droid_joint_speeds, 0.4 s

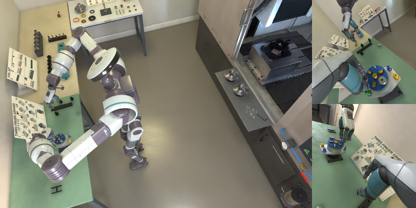R joints 91 74 -101 124 64 -43 25, 543 -268 191, -1 0 -100, 83 56 -1, 19, tips 22 30 153, 22 86 155, 9 54 92. L joints 108 37 -125 104 123 -29 -48, 587 29 157, 2 0 -100, -1 100 0, 9, tips 22 -36 153, 24 -76 154, 9 -56 85. Torso joints 569. Base. Camera -76 993 1805, -11 -52 -84, -96 28 -5

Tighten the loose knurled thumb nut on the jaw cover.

[0.00, 0.00, 0.00, 0.00, 0.00, 0.00, 0.00, 0.84, 0.000, 0.000, 0.000, 0.000, 0.000, 0.000, 0.000, 0.000, 0.000, 0.00, 0.00, 0.00, 0.00, 0.00, 0.00, 0.00, 1.00, -0.014, -0.008, 0.002, 0.013, 0.005, -0.001, 0.000, 0.000, 0.002, 0.000, 0.000, 0.000, 0.000]
